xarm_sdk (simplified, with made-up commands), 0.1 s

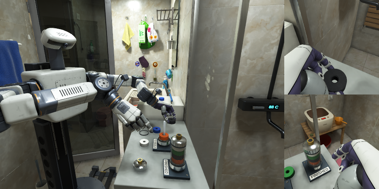R 604 -51 201, 26 51 -82, 89 -45 0, 54, tips 15 0 124, 15 93 126, 6 43 74, -10 41 65, -21 40 59. L 633 272 96, 53 -24 -81, -41 -91 0, 28, tips 15 -15 124, 15 -72 126, 6 -43 66, -10 -40 58, -21 -40 53. Base. Camera 846 -537 482, -43 86 -27, 89 45 -1
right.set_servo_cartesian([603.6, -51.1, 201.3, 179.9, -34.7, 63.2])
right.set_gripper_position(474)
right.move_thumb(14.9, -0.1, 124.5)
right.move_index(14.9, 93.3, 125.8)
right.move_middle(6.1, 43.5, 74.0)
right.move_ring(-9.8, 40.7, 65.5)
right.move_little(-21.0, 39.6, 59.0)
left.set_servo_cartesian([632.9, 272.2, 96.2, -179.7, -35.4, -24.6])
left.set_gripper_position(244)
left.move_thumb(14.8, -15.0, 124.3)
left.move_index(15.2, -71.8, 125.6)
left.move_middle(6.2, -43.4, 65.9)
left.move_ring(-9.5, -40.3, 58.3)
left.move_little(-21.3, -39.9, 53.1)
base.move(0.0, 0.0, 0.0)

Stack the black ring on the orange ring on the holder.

right.set_servo_cartesian([603.5, -51.4, 201.3, 179.8, -34.7, 63.2])
right.set_gripper_position(478)
right.move_thumb(15.0, -0.2, 124.5)
right.move_index(15.0, 93.7, 125.6)
right.move_middle(6.2, 43.2, 73.9)
right.move_ring(-9.9, 40.7, 65.6)
right.move_little(-20.7, 39.6, 59.0)
left.set_servo_cartesian([631.5, 229.2, 134.0, -179.7, -35.3, -24.6])
left.set_gripper_position(115)
left.move_thumb(15.8, -31.4, 121.6)
left.move_index(17.3, -54.4, 121.5)
left.move_middle(6.2, -43.9, 63.5)
left.move_ring(-10.1, -41.1, 56.7)
left.move_little(-21.1, -40.5, 52.1)
base.move(-0.1, 0.1, 0.0)
